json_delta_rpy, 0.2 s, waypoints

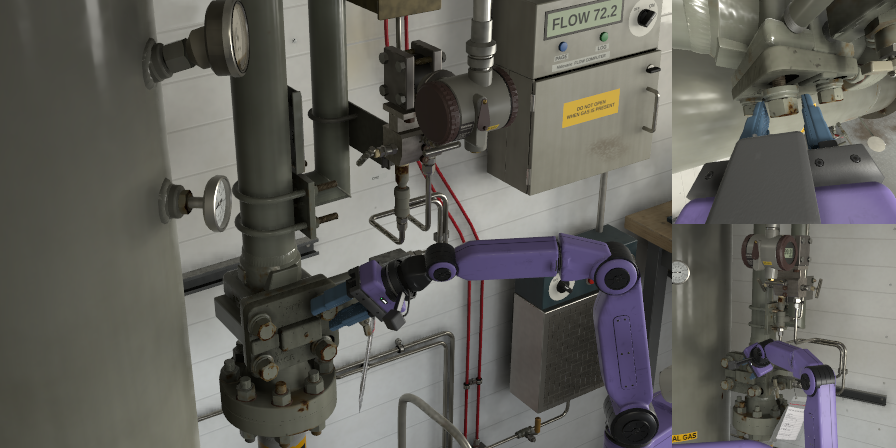R 580 194 1314, 86 6 -51, -43 -44 -79, 43. Camera 150 1709 2285, 23 -86 -46, -97 -25 -3

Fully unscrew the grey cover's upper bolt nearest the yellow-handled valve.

{"arm": {"position": {"x": 1.1, "y": 0.8, "z": 0.2}, "rotation": {"roll": 5.8, "pitch": -6.1, "yaw": -0.3}}}
